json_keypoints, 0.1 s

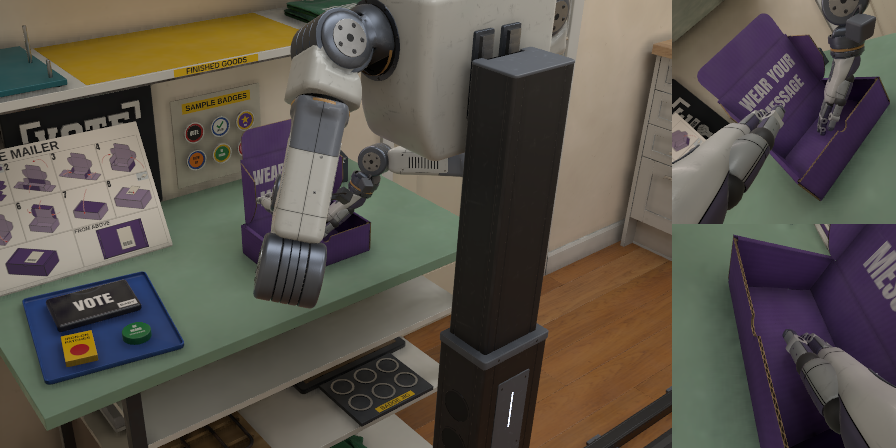R 405 -61 831, -23 -6 -97, 66 72 -20, 30, tips 56 104 74, 27 143 97, 4 155 100, -17 144 99, -40 123 85. L 329 140 962, 22 -10 -97, -88 41 -24, 28, tips 55 -104 74, 27 -143 97, 5 -151 105, -18 -144 97, -40 -123 85. Base. Camera -900 934 1766, 71 -53 -47, -59 -80 0
{"right": {"points": [432.5, -53.9, 948.1, 388.7, -78.8, 836.4, 421.8, -42.8, 826.5], "thumb": [55.5, 104.1, 74.2], "index": [26.9, 143.0, 96.5], "middle": [4.1, 155.0, 100.0], "ring": [-17.3, 143.8, 98.7], "little": [-40.0, 123.1, 84.9]}, "left": {"points": [302.0, 152.1, 1078.7, 307.5, 149.7, 956.5, 350.0, 129.8, 968.3], "thumb": [55.4, -103.8, 74.1], "index": [26.7, -143.3, 96.8], "middle": [4.6, -151.2, 105.0], "ring": [-17.8, -144.5, 97.2], "little": [-39.6, -122.7, 85.2]}, "base": [0.0, 0.0, 0.000]}

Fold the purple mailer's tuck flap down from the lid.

{"right": {"points": [431.8, -53.5, 935.0, 386.0, -78.5, 825.5, 408.4, -53.5, 816.0], "thumb": [55.4, 104.2, 74.1], "index": [26.8, 143.0, 96.5], "middle": [4.0, 135.9, 117.9], "ring": [-15.6, 140.7, 101.6], "little": [-40.0, 123.2, 84.7]}, "left": {"points": [304.2, 151.5, 1079.7, 309.6, 149.1, 957.4, 352.1, 128.8, 969.3], "thumb": [55.4, -103.7, 74.2], "index": [26.6, -143.4, 96.6], "middle": [4.7, -154.4, 100.8], "ring": [-17.8, -144.9, 96.7], "little": [-39.5, -122.1, 85.5]}, "base": [0.0, -0.1, 0.000]}
